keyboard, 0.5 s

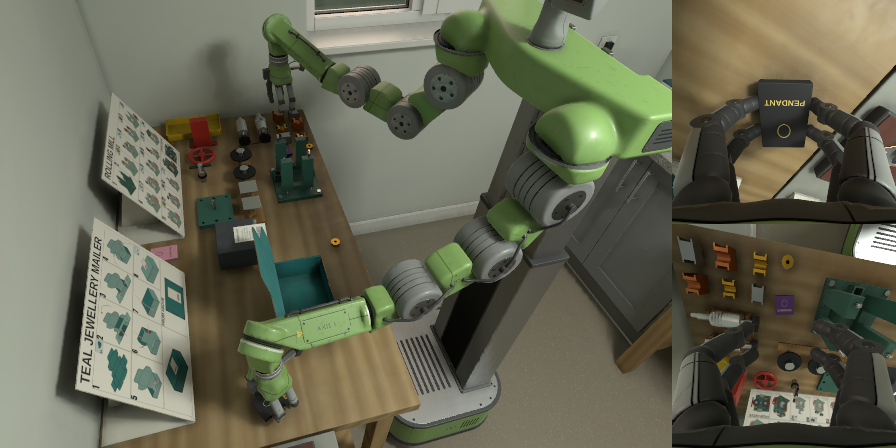R -152 828 1332, 0 100 0, 43 0 -90, 65, tips 18 -41 147, 18 40 146, -18 40 146, -18 -40 146. L -103 1005 416, 1 100 0, 68 -1 -74, 50, tips 18 33 146, 18 -33 146, -18 -33 146, -18 33 146. Base. Camera 1893, 3 72 69, 100 -4 0

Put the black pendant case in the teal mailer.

L> d1 r35 x15
